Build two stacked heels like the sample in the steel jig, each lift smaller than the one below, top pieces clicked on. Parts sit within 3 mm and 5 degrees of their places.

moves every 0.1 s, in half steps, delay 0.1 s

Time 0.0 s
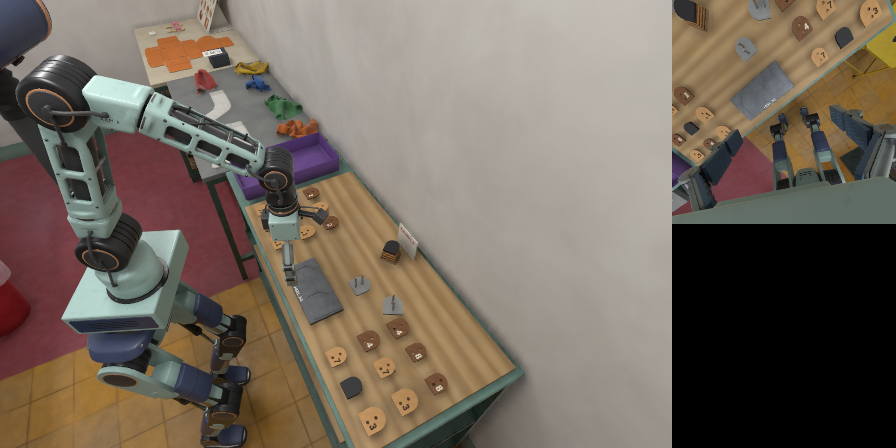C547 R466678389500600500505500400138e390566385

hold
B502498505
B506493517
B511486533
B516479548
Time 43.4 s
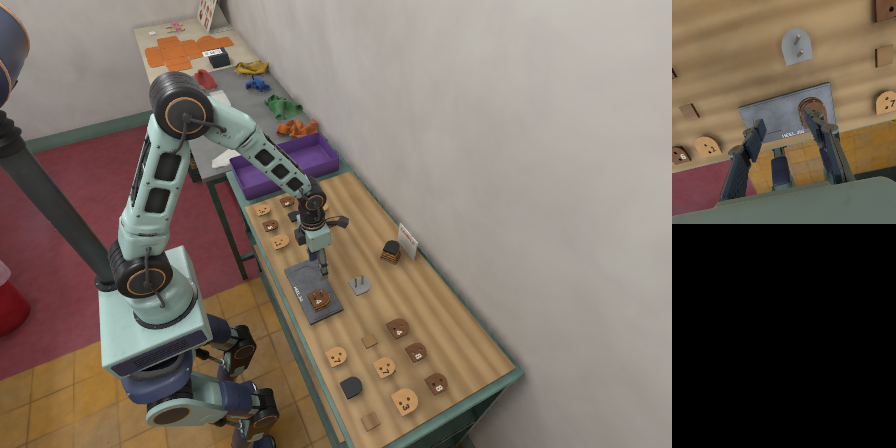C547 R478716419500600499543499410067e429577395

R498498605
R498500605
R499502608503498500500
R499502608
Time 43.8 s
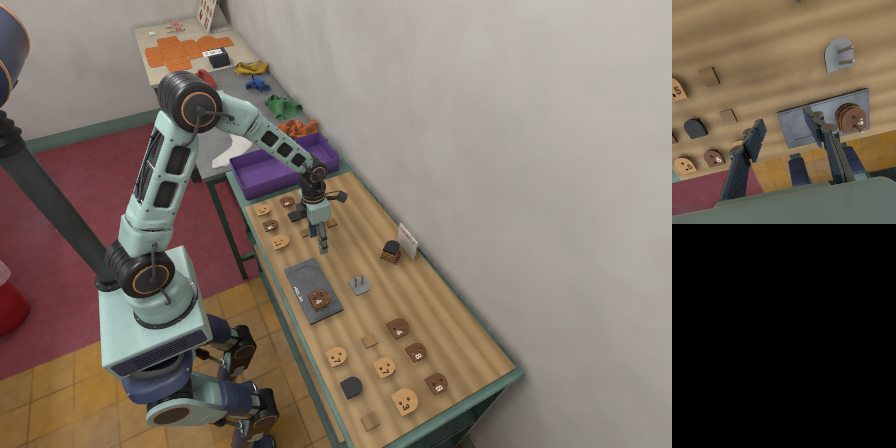C547 R477716443500600499544499410067e429583407

R500500606
R500500606e495536557
R498502605
R498504605
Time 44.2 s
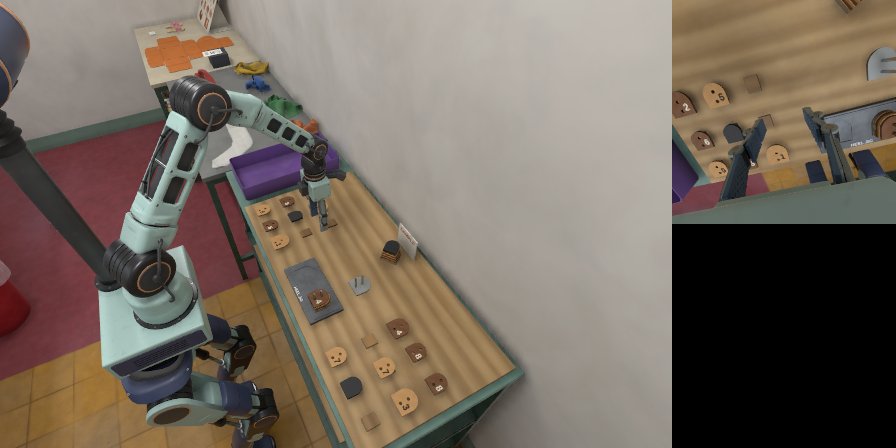C547 R477716466500600499544500410067e429591419

R500514603
R498526602
R499540595
R500548582501498498500
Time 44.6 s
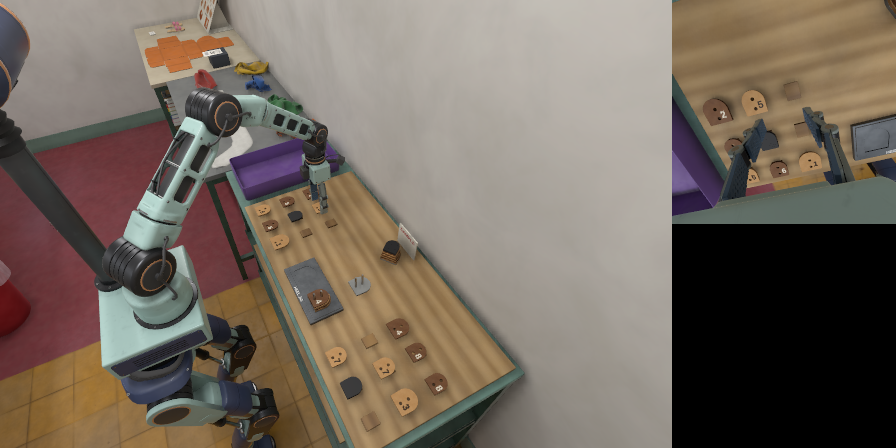C547 R476721488500600499544499410067e430605431

R500550561
R500544545
R499532528
R500518516
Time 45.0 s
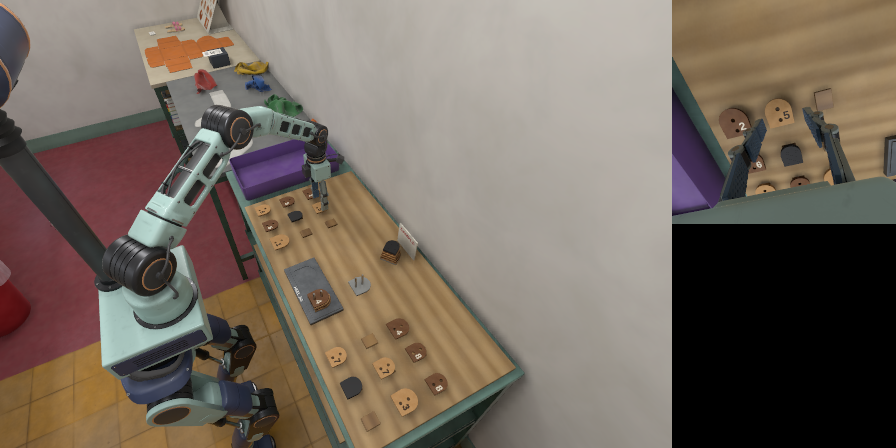C547 R476731499500600499545499411067e431617438

R501508508
hold
hold
hold
R501512498500502500500
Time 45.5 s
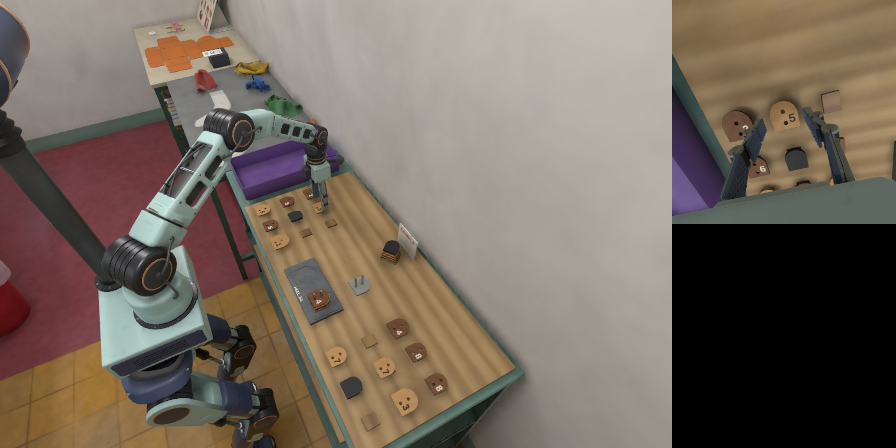C547 R476732500500600500545500411067e431618439

R500524500
R498528499
R500520500
R500510500
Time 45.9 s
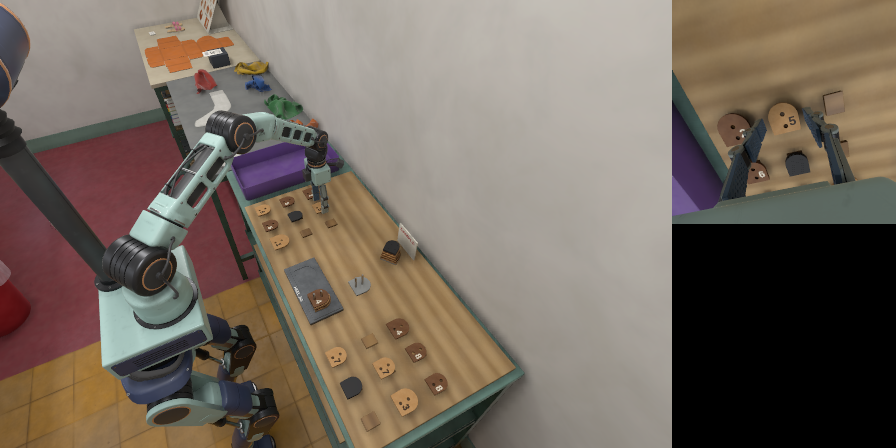C547 R476736500500600500544500410067e432621440

R500504500
hold
R500500500500500500482
hold
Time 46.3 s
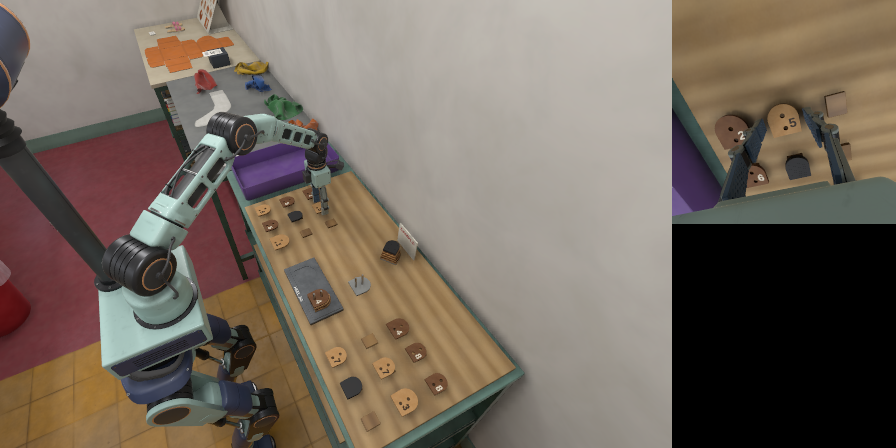C547 R476737500500600500544500410067e432621440

hold
hold
R500498500500500500496
R500486497
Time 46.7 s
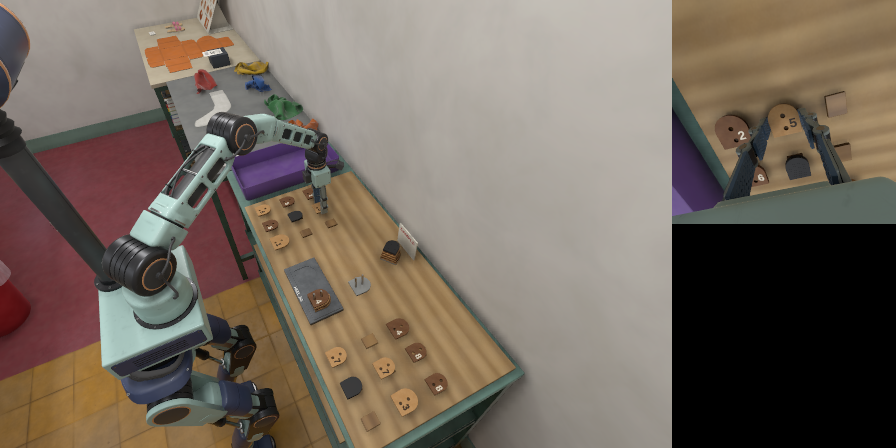C547 R476737500500600500544500410051e432621440

R499470492
R503460463
R504458432
R504464408
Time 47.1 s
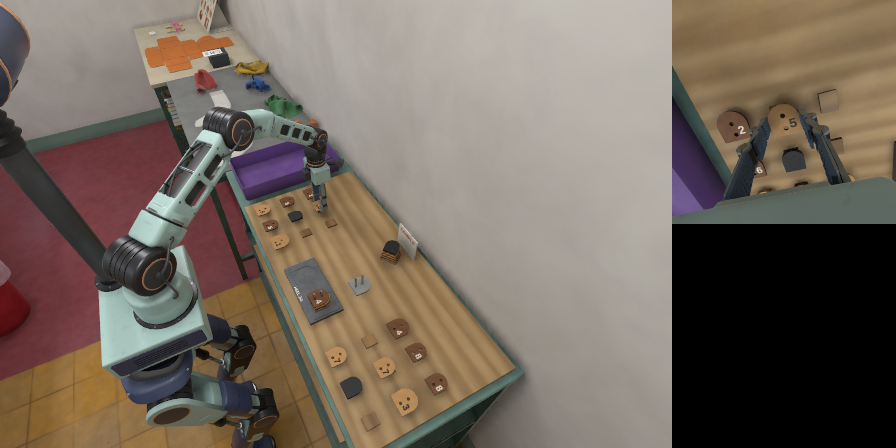C547 R476731494501600500544500410050e431610435

R503474396
R504480392
R506480391
R506480393
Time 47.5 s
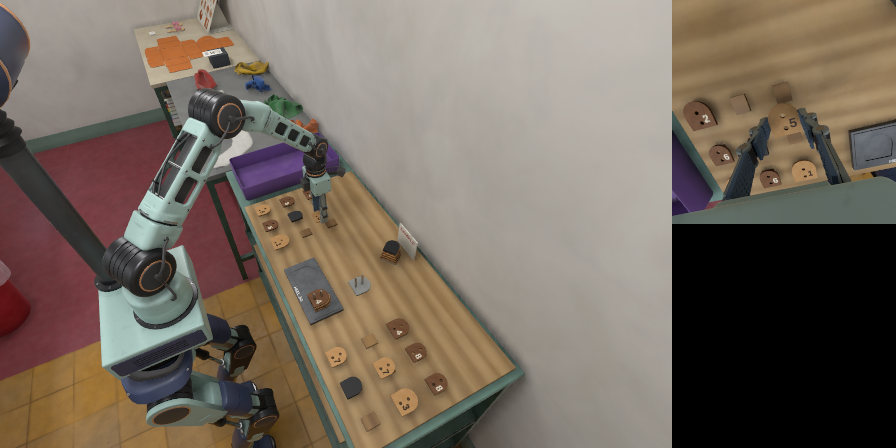C547 R478725471501600501544500410050e432595422

R504482395
R506484393
R504484392
R504486392
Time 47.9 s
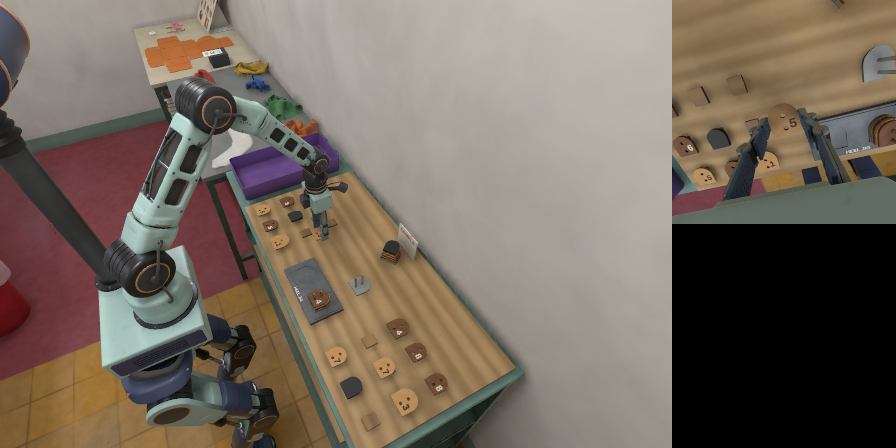C547 R479722450501600500544500410050e432588412

R504490392
R506494393
R506498393
R504500395
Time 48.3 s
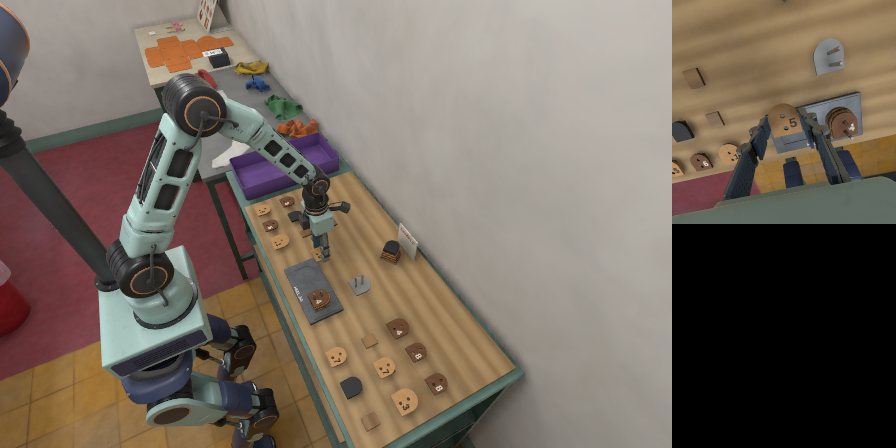C547 R480719424501600500544500410050e433580397

R505498400
R502498416499500502500
R503500436499500502490
R501502456
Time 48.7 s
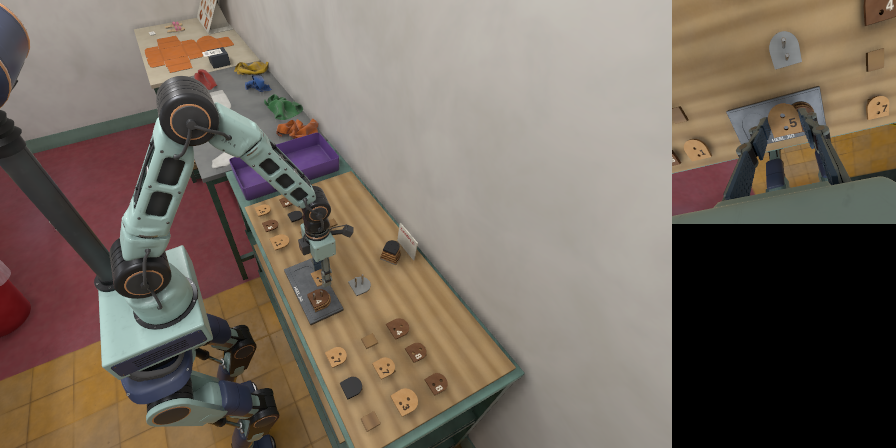C547 R481719403500600500544500410050e434577387

R501500474
R501500487
hold
R500500500
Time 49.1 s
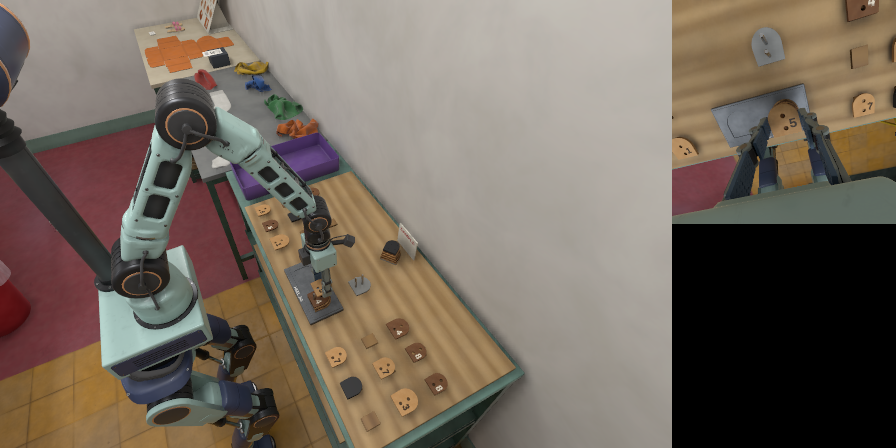C547 R482719398500600500544500410050e434577386

hold
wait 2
R491504495
R482510490
R484512491
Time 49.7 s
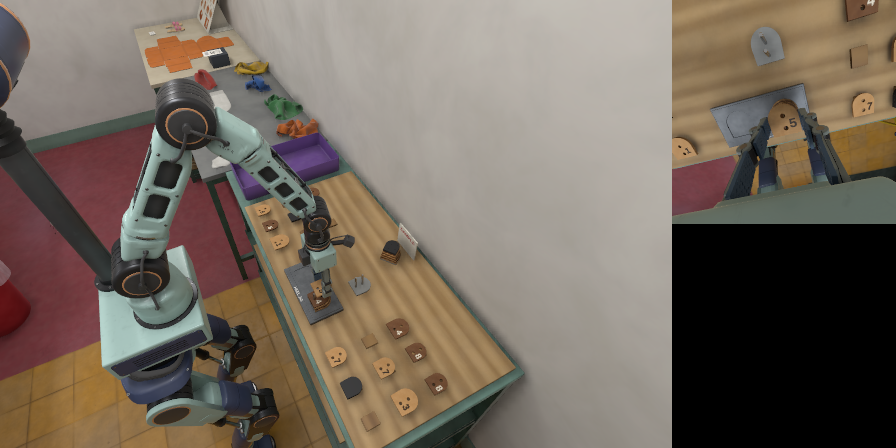C547 R480720397500600500544500410050e434577385

R491514495
R496514499
R500516500
R500522500
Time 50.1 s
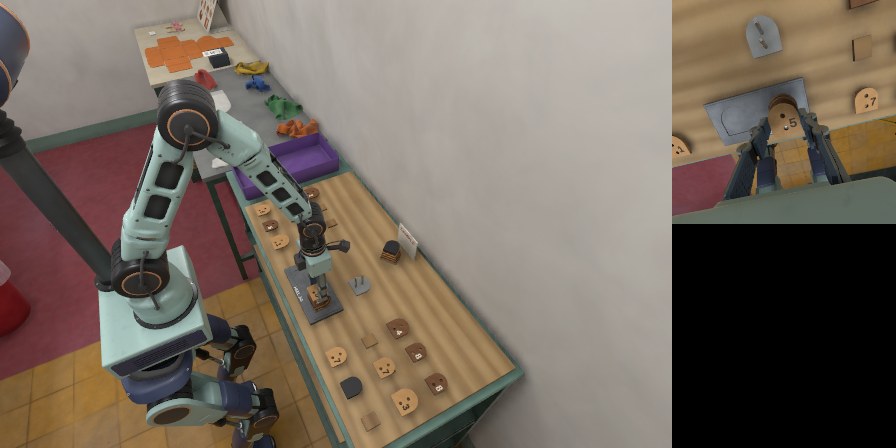C547 R479723396500600500544500410050e436578386

R500530500
R500528500
R500520500501498498512
R500510500
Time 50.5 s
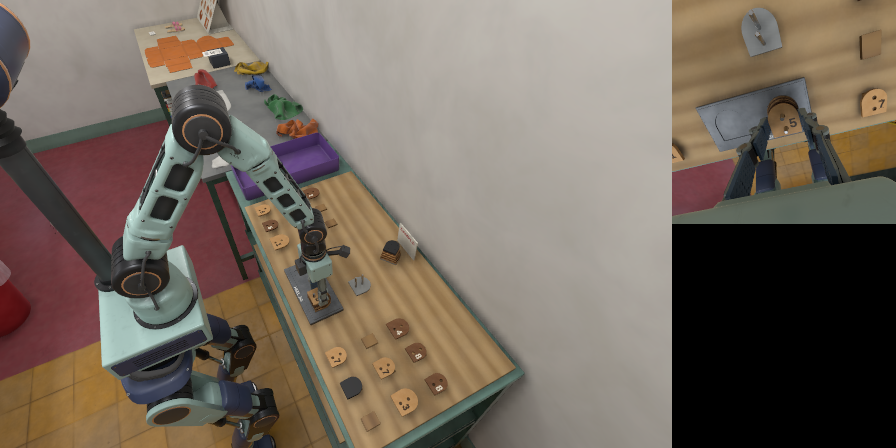C547 R479729396500600500544500410050e440581387

R499504502500500500500
R500500500
R500496500500500500503
R500484500
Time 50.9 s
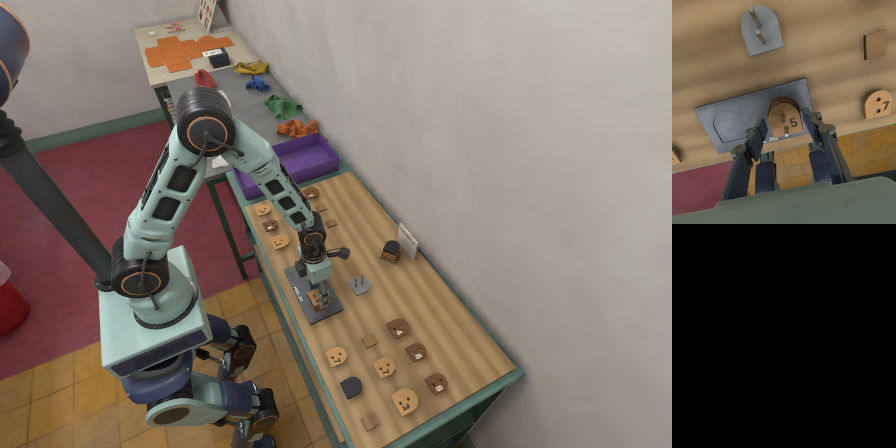C547 R479730396500600500545500411064e440581387

R499470504
R492456527
R484448558
R476464582
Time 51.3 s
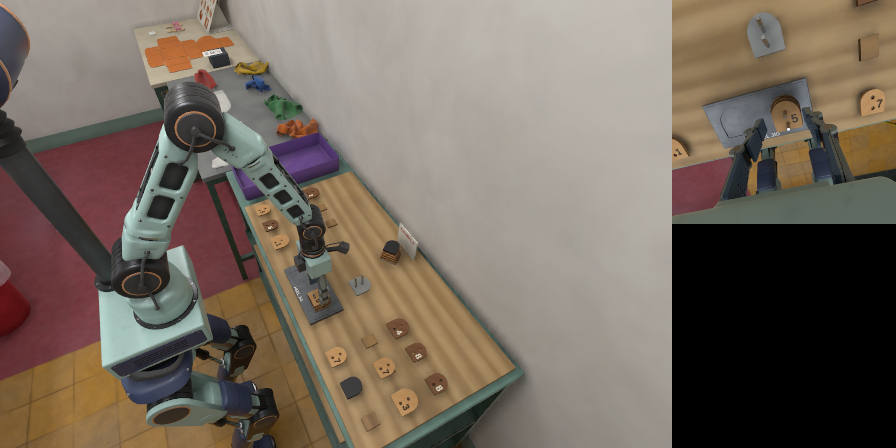C547 R477722401500600500545500411065e432576388

R472486598
R470500604
R469502606
R467500607
